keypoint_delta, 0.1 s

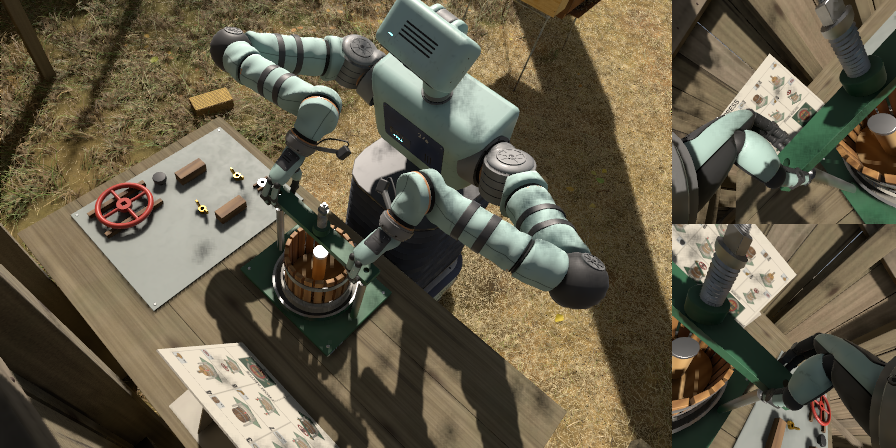R -46 810 601, -4 100 -4, -72 -6 -69, 34, tips 13 13 104, 18 60 105, 4 61 105. L 113 812 435, -5 100 -5, 72 7 69, 34, tips 14 -6 105, 18 -53 106, 5 -53 106. Base. Camera 1042, 7 83 55, 100 -8 0

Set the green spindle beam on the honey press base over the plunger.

R501509500488498491510500512t506532490i499482494m500488495 L500509500491498491512501511t502466493i499520492m500511496
